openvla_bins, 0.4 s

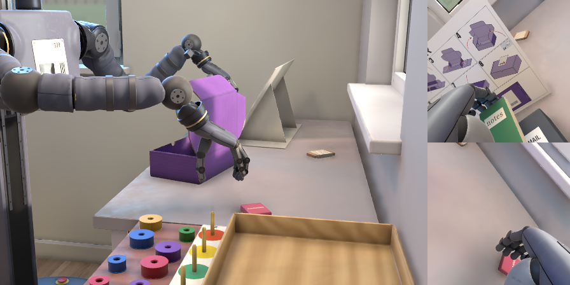R 14 74 1220, 0 97 23, 96 -6 28, 66, tips 15 6 124, 21 87 126, 4 87 126, -12 88 121, -27 89 109. L 18 -152 1905, 0 97 24, -97 -6 22, 87, tips 15 5 125, 21 -97 125, 4 -98 125, -12 -98 121, -27 -93 107. Base. Camera 436, 0 -97 -24

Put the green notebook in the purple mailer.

128 128 128 128 128 128 176 128 128 128 128 128 128 128 128 128 128 128 128 128 128 128 116 137 47 128 138 132 193 128 128 128 128 128 128 128 128 128 128 128 128 128 128 128 128 128 128
